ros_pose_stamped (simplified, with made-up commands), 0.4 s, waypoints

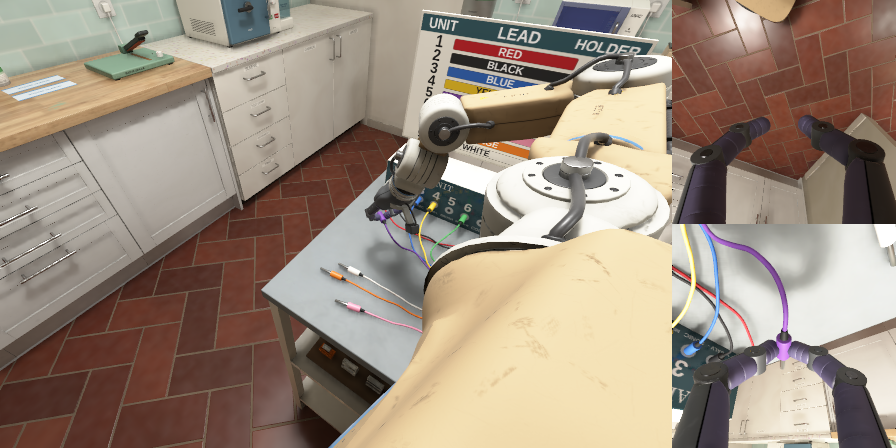R 284 -570 97, 36 -29 -89, 64 77 1, 6, tips 0 -12 145, 0 11 146. L 325 294 187, 8 5 -100, -51 86 0, 25, tips 0 21 146, 0 -20 147. Base. Head -55 44. Camera 65 -69 590, 41 -59 -70, -82 -57 0
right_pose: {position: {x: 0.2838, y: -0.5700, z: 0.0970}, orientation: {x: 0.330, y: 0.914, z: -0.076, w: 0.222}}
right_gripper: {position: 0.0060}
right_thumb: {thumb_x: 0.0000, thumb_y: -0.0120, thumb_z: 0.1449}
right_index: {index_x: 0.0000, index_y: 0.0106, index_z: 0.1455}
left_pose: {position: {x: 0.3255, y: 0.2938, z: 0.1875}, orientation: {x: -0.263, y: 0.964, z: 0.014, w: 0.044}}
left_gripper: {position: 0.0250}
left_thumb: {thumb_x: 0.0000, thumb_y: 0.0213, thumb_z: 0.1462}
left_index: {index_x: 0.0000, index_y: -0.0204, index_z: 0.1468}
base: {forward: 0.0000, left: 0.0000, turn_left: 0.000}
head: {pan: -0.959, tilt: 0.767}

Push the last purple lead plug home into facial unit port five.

right_pose: {position: {x: 0.2404, y: -0.5989, z: 0.0990}, orientation: {x: 0.467, y: 0.853, z: -0.110, w: 0.206}}
right_gripper: {position: 0.0000}
right_thumb: {thumb_x: 0.0000, thumb_y: 0.0020, thumb_z: 0.1390}
right_index: {index_x: 0.0000, index_y: -0.0104, index_z: 0.1356}
left_pose: {position: {x: 0.3251, y: 0.2939, z: 0.1877}, orientation: {x: -0.263, y: 0.964, z: 0.014, w: 0.044}}
left_index: {index_x: 0.0000, index_y: -0.0205, index_z: 0.1468}
head: {pan: -0.958, tilt: 0.767}
